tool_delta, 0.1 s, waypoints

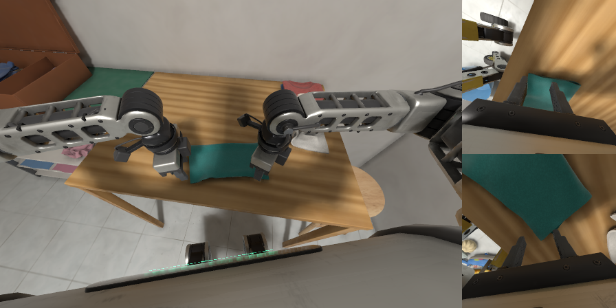R 92 389 223, 1 100 4, 52 -4 86, 55. L -135 380 218, 6 100 6, -17 -5 98, 46. Base. Head -8 55. Camera 442, 0 82 57, 100 0 0

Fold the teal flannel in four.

R497501501500501492498 L498497504500499500500 B500500500
